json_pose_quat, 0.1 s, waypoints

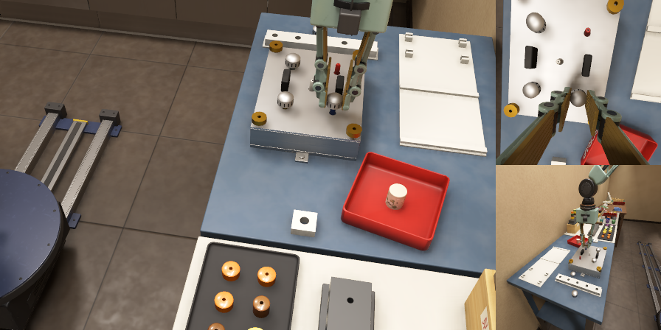R 947 5 97, 0 0 -100, 100 0 0, 29. Camera 916 -806 782, -10 66 -74, 99 17 1
{"arm": {"position": [0.947, 0.005, 0.097], "rotation": [0.001, -0.708, -0.706, 0.000], "gripper": 0.029}}

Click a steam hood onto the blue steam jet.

{"arm": {"position": [0.947, 0.005, 0.087], "rotation": [0.001, -0.707, -0.707, -0.003], "gripper": 0.000}}
